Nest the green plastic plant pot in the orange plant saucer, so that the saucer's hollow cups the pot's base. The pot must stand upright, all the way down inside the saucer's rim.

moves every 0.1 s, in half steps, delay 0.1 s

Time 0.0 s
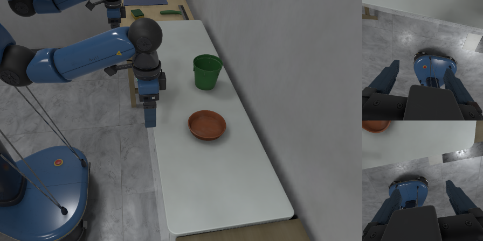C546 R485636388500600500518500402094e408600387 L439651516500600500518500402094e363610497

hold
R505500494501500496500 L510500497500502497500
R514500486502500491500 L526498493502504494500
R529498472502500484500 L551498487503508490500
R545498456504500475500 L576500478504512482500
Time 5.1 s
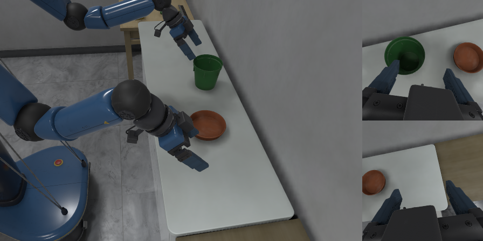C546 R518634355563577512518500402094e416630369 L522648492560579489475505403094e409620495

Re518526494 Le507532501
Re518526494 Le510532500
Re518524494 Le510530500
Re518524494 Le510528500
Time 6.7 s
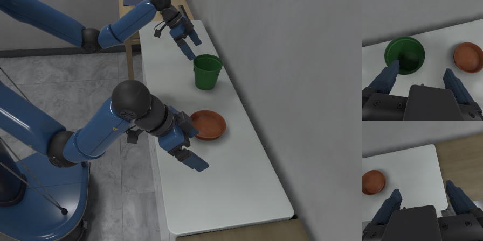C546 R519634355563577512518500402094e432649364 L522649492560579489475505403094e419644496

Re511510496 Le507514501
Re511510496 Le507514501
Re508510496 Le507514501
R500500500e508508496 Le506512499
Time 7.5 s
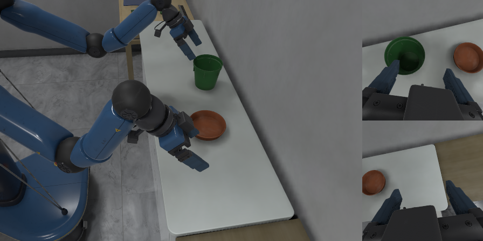C546 R519634355563577512518500402094e436653362 L522648492560579489475505403094e422650496

Re504506498 L500502500e503508500
R500500500
hold
hold
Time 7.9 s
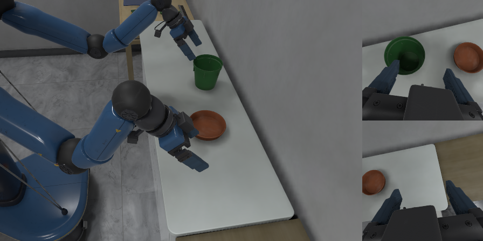C546 R519634355563577512518500402094e437654362 L522649492560579489475505403094e423651496

hold
L511510499498500496500
L529522495498500493500
L550538491499500489500
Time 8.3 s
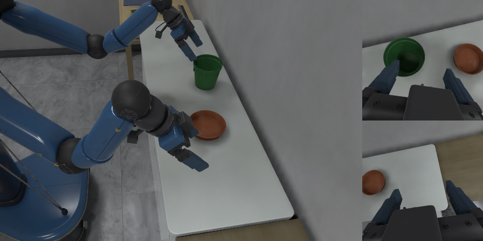C546 R518634355563577512518500402094e437654362 L524650492562578488475505403094e423651496

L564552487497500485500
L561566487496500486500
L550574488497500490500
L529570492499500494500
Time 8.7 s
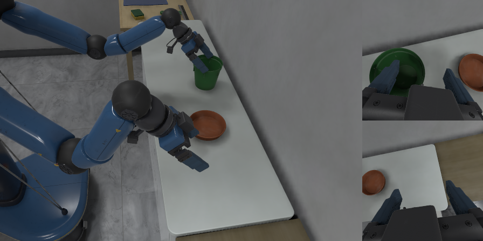C546 R519634355563577512518500402094e437654362 L537663489568572486475505403094e423651495

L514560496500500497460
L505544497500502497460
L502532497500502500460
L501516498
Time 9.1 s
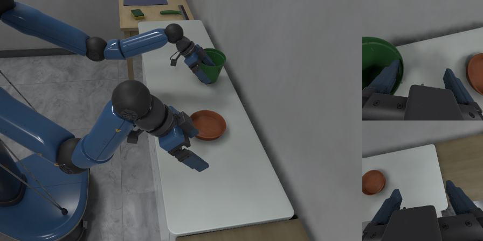C546 R519634355563577512518500402094e437654362 L540675488570570486475506403091e422653494

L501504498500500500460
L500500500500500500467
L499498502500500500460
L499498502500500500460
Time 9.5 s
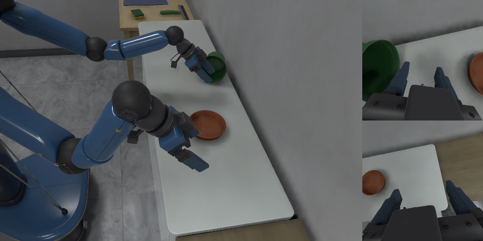C546 R519634355563577512518500402094e437654362 L541676488570570486475505403054e422653494

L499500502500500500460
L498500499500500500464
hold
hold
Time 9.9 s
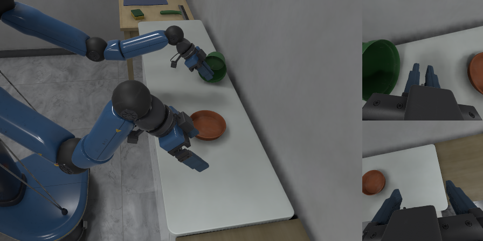C546 R519634355563577512518500402094e437654362 L540676488570570486475505403014e422653494

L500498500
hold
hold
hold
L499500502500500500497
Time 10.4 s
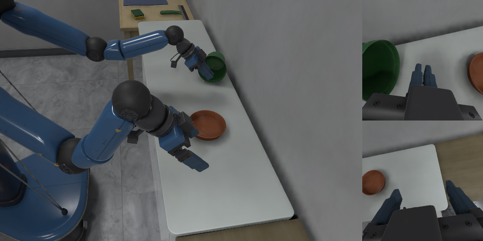C546 R519634355563577512518500402094e437654362 L541676488570570486475505403007e422653494

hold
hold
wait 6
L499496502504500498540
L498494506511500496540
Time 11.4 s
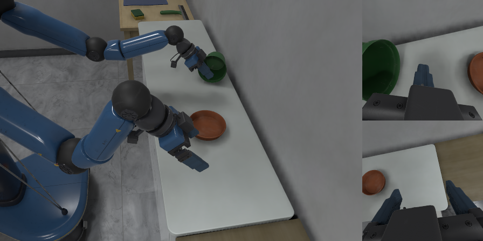C546 R519634355563577512518500402094e437654362 L540676488570570486475505403000e422653494

L494494511521500493540
L493492515527500491540
L494492518532500492540
L494488518533500490540
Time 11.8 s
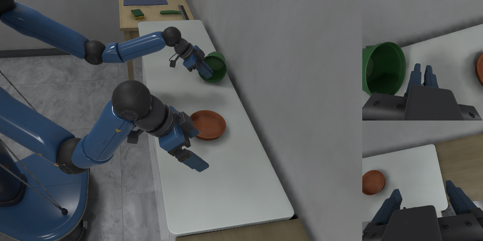C546 R519634355563577512518500402094e437654362 L540675491573568496475520405018e420657493

L492490517534500489533
L492488519534500489500
L492488519536502490500
L492488517536502490500
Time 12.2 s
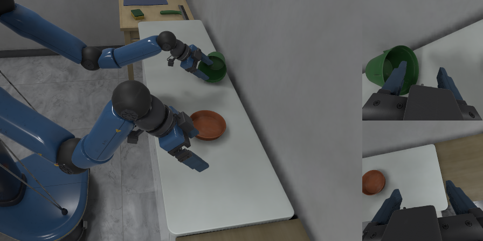C546 R519634355563577512518500402094e437654362 L538673495578561512478546414066e416662490

L492488517534500489500
L492486517533500490500
L492486517533502490500
L492486517534502489500
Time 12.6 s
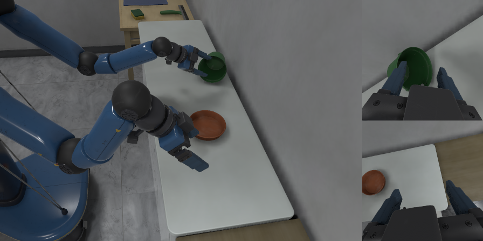C546 R519634355563577512518500402094e437654362 L536670499582550527481569430066e412667488

L492488517534500489500
L490486515534500489500
L492486514533502490500
L492488514532502492500
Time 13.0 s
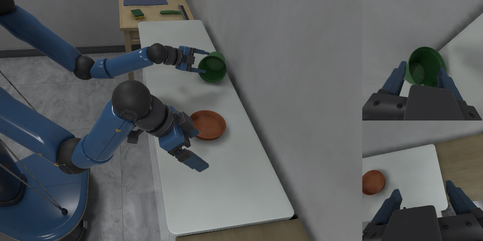C546 R519634355563577512518500402094e437654362 L535667502586534537487586451066e408672487

L493488512527502491500
L495490509522500492500
L497492508515500494500
L496496505510500497500
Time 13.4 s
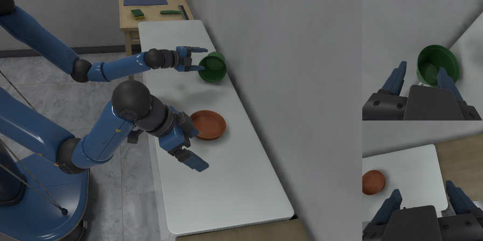C546 R519634355563577512518500402094e437654362 L533664505589520542492595470066e405675487

L498498503506500499500
hold
hold
L515500507
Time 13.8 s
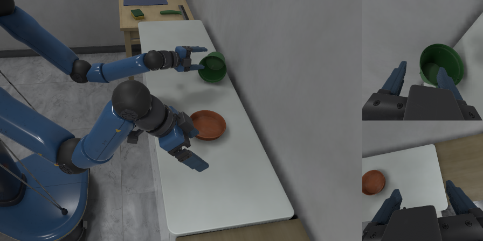C546 R519634355563577512518500402094e437654362 L533664505589517542493597475066e404676487

L532500515
L551502525500498500500
L564506532
L562508531
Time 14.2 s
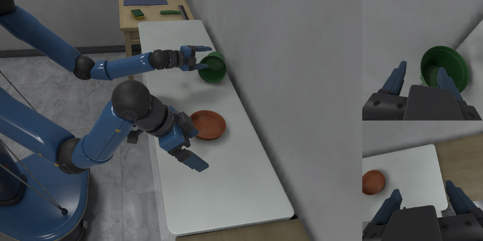C546 R518634355563577512518500402094e437654362 L540664509589517543493597475066e409670488

L553508526500500500470
L539506518
L524504511
L511502506
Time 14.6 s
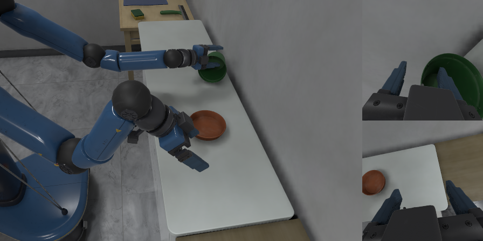C546 R519634355563577512518500402094e437654362 L552666515588517544494597475066e420657491

L503500502
hold
L500498500500500500473
hold
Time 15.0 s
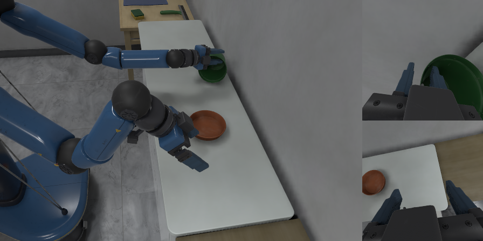C546 R519634355563577512518500402094e437654362 L553667515588517543494597475036e421654491

hold
hold
hold
hold
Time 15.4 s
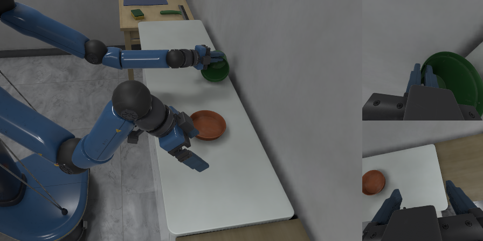C546 R519634355563577512518500402094e437654362 L553667515588517543493597475012e421654491

L500496500500500500497
L498494499498500499497
L495484496494500501497
L492470494490500503497
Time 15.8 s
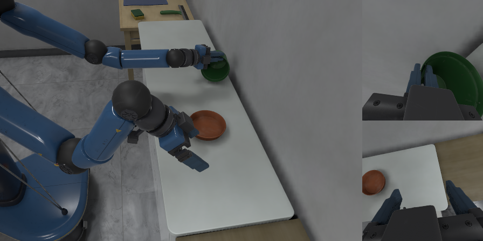C546 R519634355563577512518500402094e437654362 L553666515588518543493596474012e421654491

L488454486481498505497
L487444474474498507497
L488448463471500508497
L487462454468500508497
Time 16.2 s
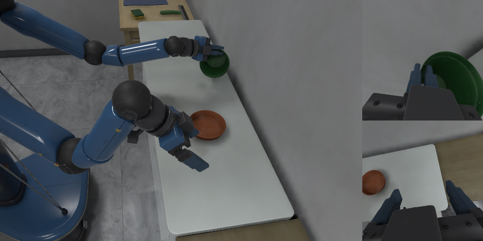C546 R519634355563577512518500402094e437654362 L551656511587529540489590458012e421655490

L490476449465498508497
L494486447465498506497
L495494442465496506497
L494498439467496507497
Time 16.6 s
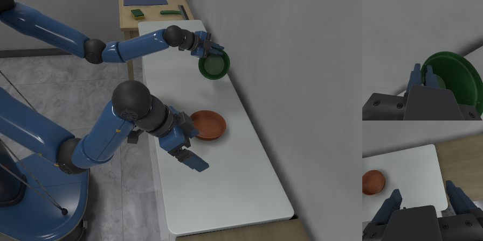C546 R519634355563577512518500402094e437654362 L549652499585543531485575436011e423651487

L494502439467498507497
L495504438465498506497
L495504438465496506497
L494504439465496506497
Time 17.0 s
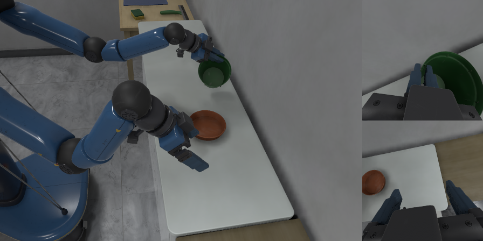C546 R519634355563577512518500402094e437654362 L548653485581555520484554418011e425647483

L494502437465498506497
L494504434466498504497
L495506432466496504497
L493508431466496504497
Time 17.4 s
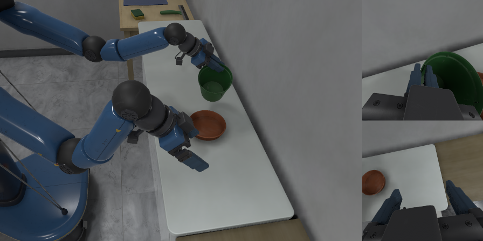C546 R519634355563577512518500402094e437654362 L547654471579561506484530406011e425643479

L493510428466496504497
L492514430468496502497
L492514435470496502497
L492514445478498503497
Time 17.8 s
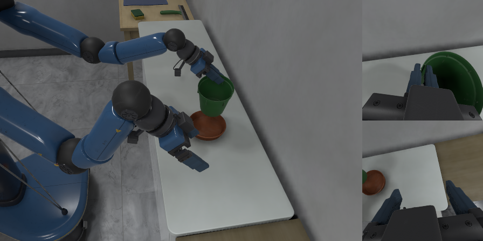C546 R519634355563577512518500402094e437654362 L545657455577563493487505401011e425642475

L494508459484498500497
L495506473490498500497
L497502488494500501497
L498500496497502500497
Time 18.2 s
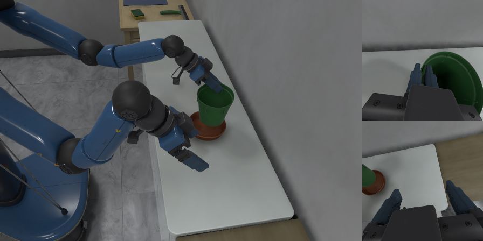C546 R519634355563577512518500402094e437654362 L544659447577563488489494401011e424643472

L499498502498500499497
L499498502500500500497
L497498500499500502497
L493506499496500502497
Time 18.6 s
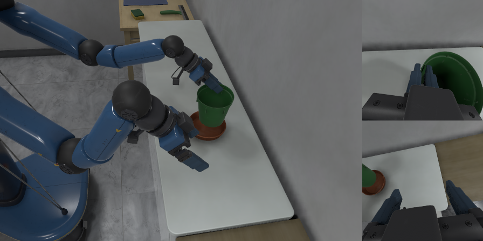C546 R519634355563577512518500402094e437654362 L544659447576563487489493401011e424644472

L487516500495500503497
L486532502495500503497
L492544501496500502504
L496542499
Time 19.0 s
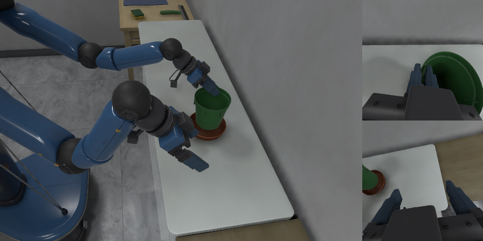C546 R519634355563577512518500402094e437654362 L542665447575564485489490401011e423647473

L497530500
L498522499
L500518500
hold
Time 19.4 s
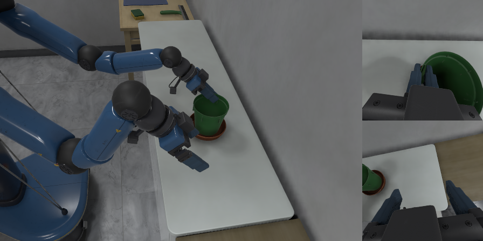C546 R519634355563577512518500402094e437654362 L542672447575564485489489401011e421650474

L497508500
hold
hold
L500500500500500500500
hold
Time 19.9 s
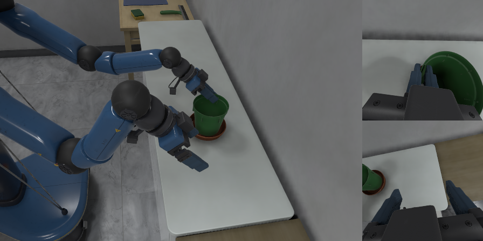C546 R518634355563577512518500402094e437654362 L542672447575564484489489401011e421651474

hold
hold
L500498500
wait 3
L500498500500500500535
hold
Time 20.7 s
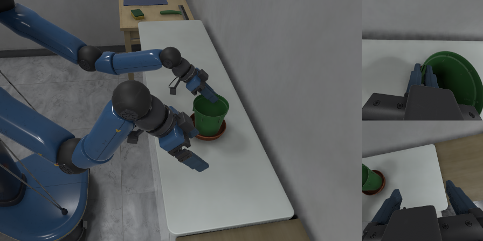C546 R519634355563577512518500402094e437654362 L542672447575564485489489401011e421651474

hold
hold
hold
L497500500
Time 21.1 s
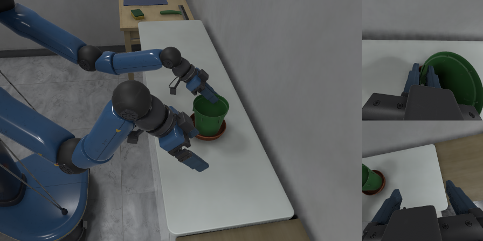C546 R519634355563577512518500402094e437654362 L542672447575564485489489401025e421650474

hold
hold
L500500500500500500504
L494496501
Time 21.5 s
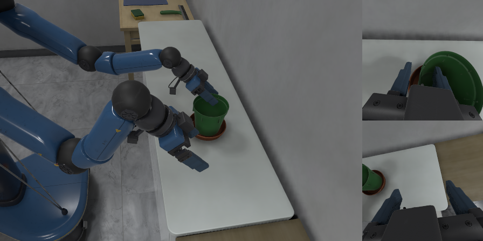C546 R519634355563577512518500402094e437654362 L541672447575564485489489401046e421651474

L485492503499500502510
L469480506
L454462510500500500512
L442450513
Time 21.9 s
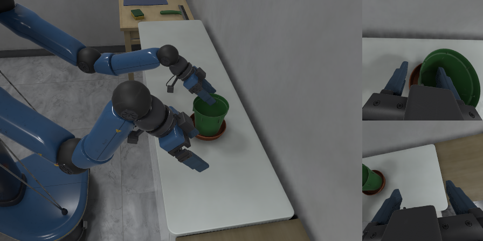C546 R519634355563577512518500402094e437654362 L538670448575564484489489401060e419654474

L435444515500500500511
L433444514
L437446512502500501507
L446454511
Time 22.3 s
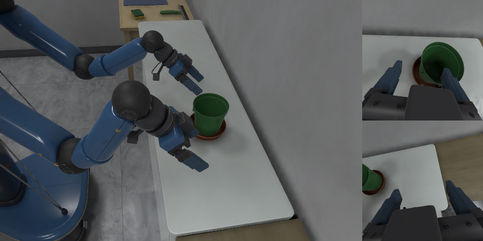C546 R519634355563577512518500402094e437654362 L524658451575564484489489401083e414663475

L457460509500500500504
L468470508
L478480505
L488490503
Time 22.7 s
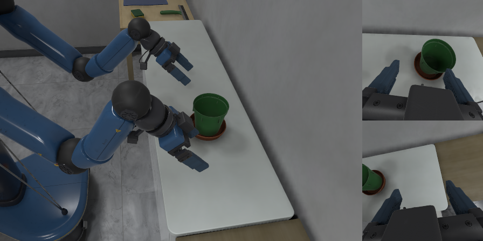C546 R519634355563577512518500402094e437654362 L514649453575564484489489401094e412665476

L494496501
hold
hold
hold
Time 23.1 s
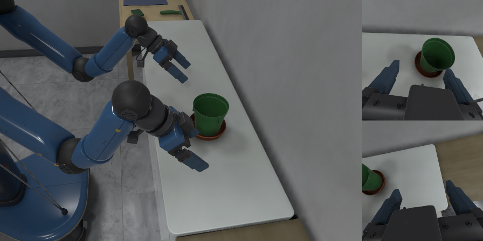C546 R519634355563577512518500402094e437654362 L513648453575564484489489401094e412665476

hold
hold
hold
hold
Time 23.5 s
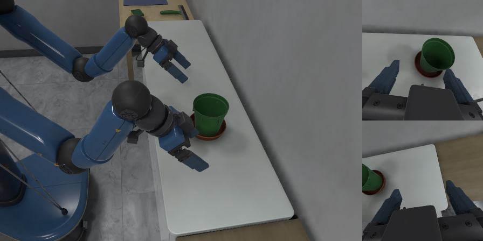C546 R519634355563577512518500402094e437654362 L513648453575564484489489401094e412665476

hold
hold
hold
hold
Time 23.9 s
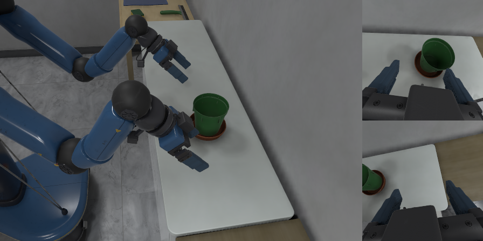C546 R519634355563577512518500402094e437654362 L513648453575564484489489401094e412665476

done
